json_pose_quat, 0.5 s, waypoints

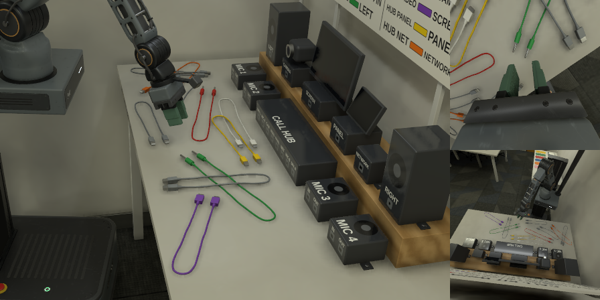R 497 -187 126, 34 -12 -93, -33 -94 0, 27. Base. Camera 566 -1617 889, 4 86 -51, 100 -2 4
{"arm": {"position": [0.497, -0.187, 0.126], "rotation": [0.033, 0.969, -0.163, 0.182], "gripper": 0.027}, "base": [0.000, 0.000, 0.000]}

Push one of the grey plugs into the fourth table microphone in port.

{"arm": {"position": [0.473, -0.132, 0.100], "rotation": [0.034, 0.901, -0.425, 0.072]}}
